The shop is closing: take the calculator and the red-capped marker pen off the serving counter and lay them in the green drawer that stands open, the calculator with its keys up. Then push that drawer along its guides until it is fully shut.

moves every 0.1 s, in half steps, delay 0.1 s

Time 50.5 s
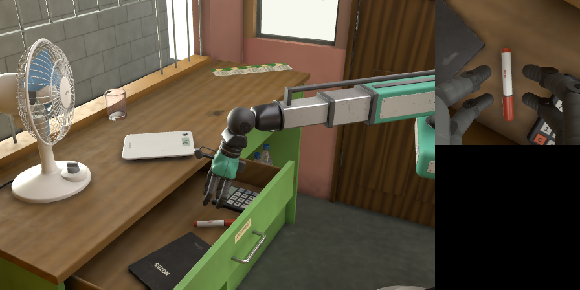C527 R493678519468595498500502600034t519475647i518525646m482525646r482475647e537620527

R500446500e503458501
R500448500e502458499
R500454500e497458499
R500466500e494464499
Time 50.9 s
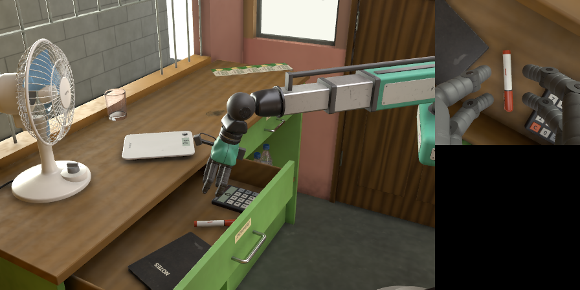C527 R493669519468595498500502600034t519475647i518525646m482525646r482475647e537612527

R500482500e497482499
hold
hold
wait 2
R511500488498504501500
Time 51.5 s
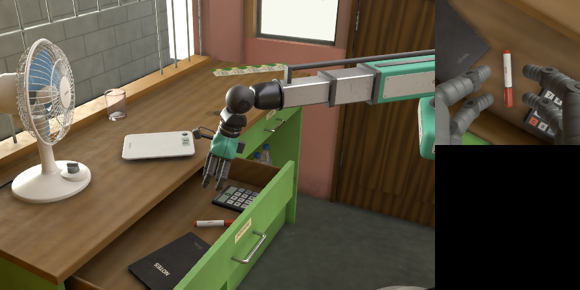C527 R493666519469595498500502600034t519475647i518525646m482525646r482475647e536607527

R524500471498510501500
R542500452496514501500
R554500437491520501500
R563500426488524501500
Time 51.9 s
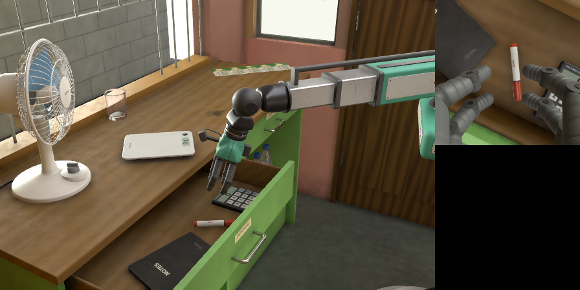C527 R499666512469595498507504600034t519475647i518525646m482525646r482475647e541607521

R567500421487524499500
R569500419492524498500
R567498421497526499500
R566496419506528505500
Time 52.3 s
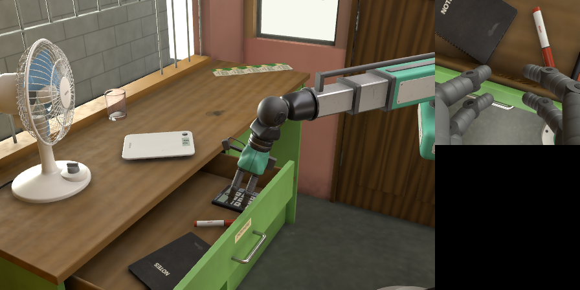C527 R513666495468595497525511596034t519475647i518525646m482525646r482475647e555608508

R564494423514528510500
R556490433517524510500
R543486446520520511500
R530486463516514509500
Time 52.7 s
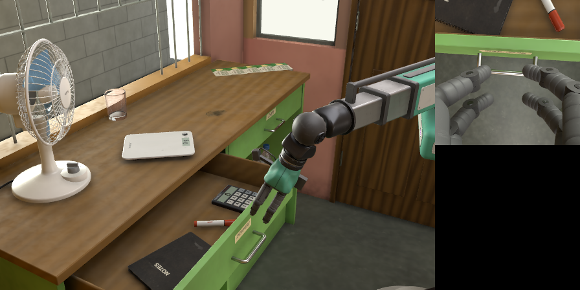C527 R527664479463592512544506590034t519475647i518525646m482525646r482475647e570608486

R518490476510508508500
R508494490505504504500
hold
hold
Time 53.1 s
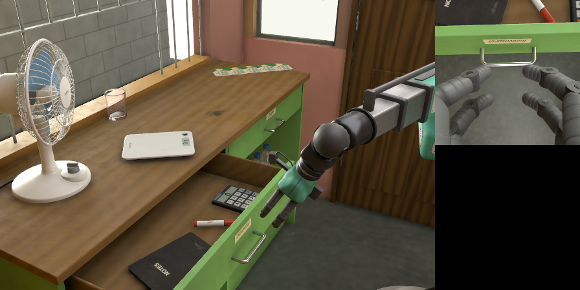C527 R532662473459588524550500586034t519475647i518525646m482525646r482475647e575607475

hold
R500502500
R500508500e500508500
R500520500e499520498
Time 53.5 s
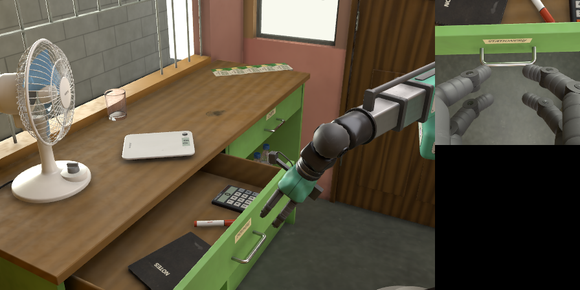C527 R531662473459588523550500586034t519475647i518525646m482525646r482475647e575607476

R500534500e499534498
R500544500e497540499
R500554500e494544502
R500556500e494544502
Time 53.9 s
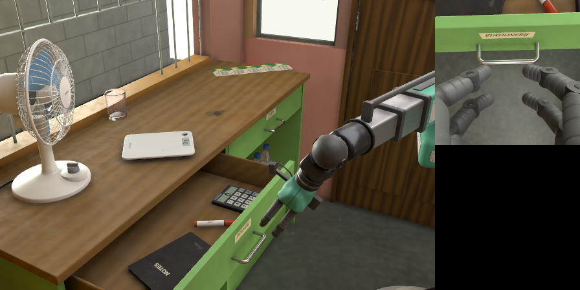C527 R532671473460589523550500587034t519475647i518525646m482525646r482475647e575617476

R500554500e496542501
R500550500e499542498
R500552500e499542498
R500552500e497542499
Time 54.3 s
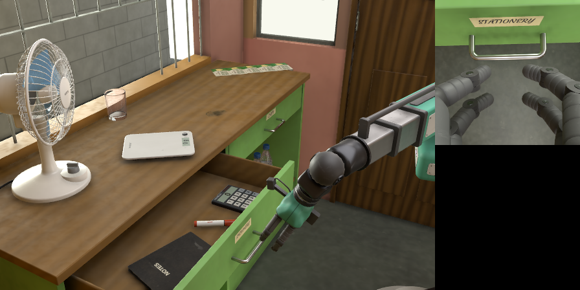C527 R532681473460589522550500587034t519475647i518525646m482525646r482475647e575627476

R500552500e497542499
R500552500e497542499
R500552500e497542499
R500550500e499542498
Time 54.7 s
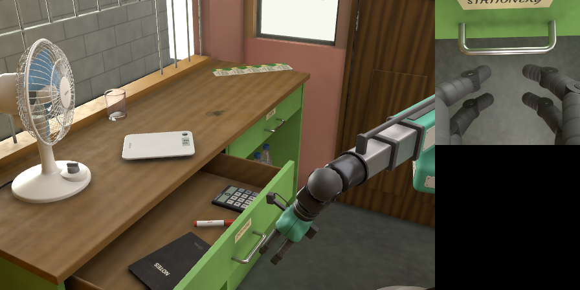C527 R532691473460589522550500587034t519475647i518525646m482525646r482475647e575637476

R500542500e503542498
R500528500e505532497
R500512500e501514497
hold
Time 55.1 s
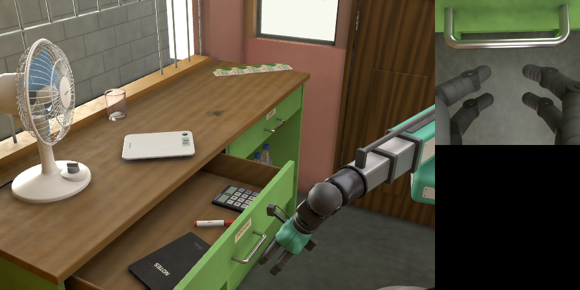C527 R531698473459588523550500586034t519475647i518525646m482525646r482475647e575643476

hold
R492498506
R481500511
R471500517
